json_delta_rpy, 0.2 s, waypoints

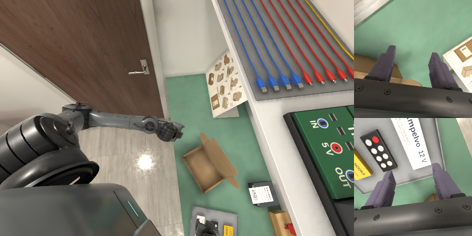R 157 -213 87, 9 1 -100, -48 88 -4, 66. L 379 226 160, 43 3 -90, 87 26 42, 59. Base. Camera 198 43 971, 26 29 -92, 75 -67 0

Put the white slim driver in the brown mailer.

{"right": {"position": {"x": -44.8, "y": -20.4, "z": -4.6}, "rotation": {"roll": -0.6, "pitch": 4.9, "yaw": 9.2}}, "left": {"position": {"x": 0.5, "y": 0.1, "z": -0.1}}, "base": {"forward": 0.1, "left": 0.0, "turn_left": 0.0}}
